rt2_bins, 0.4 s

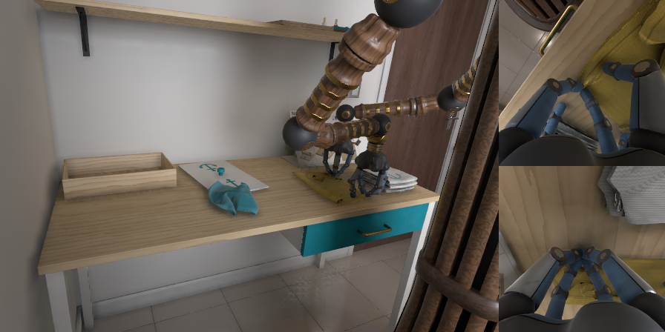R 662 -179 20, 0 1 -100, -70 71 0, 0, tips 0 -8 178, 8 2 179, -1 11 177, -13 3 178. L 435 -150 18, 0 0 -100, 2 100 0, 110, tips 0 65 179, 12 0 176, 0 -65 179, -8 0 177. Base. Camera -416 814 498, 85 -42 -32, -42 -90 7

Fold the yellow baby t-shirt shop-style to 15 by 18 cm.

0 128 128 131 128 128 128 255 128 128 128 128 128 128 128 128 128 128 128 128 127 128 130 128 128 128 113 128 128 128 123 128 125 127 128 127 128 128 128 128 128 128
